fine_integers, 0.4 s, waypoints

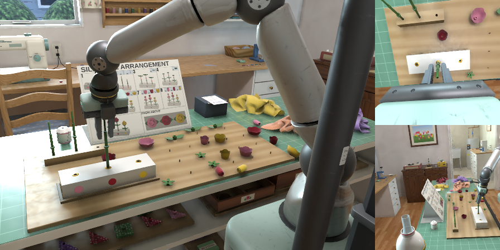R 425 408 170, 26 0 -97, 0 -100 0, 20. Camera -359 564 526, 82 -43 -39, -45 -89 3
42541,40809,16995,31135,-30,4096,1961

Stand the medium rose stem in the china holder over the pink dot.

42537,40788,17916,31135,-36,4120,1961
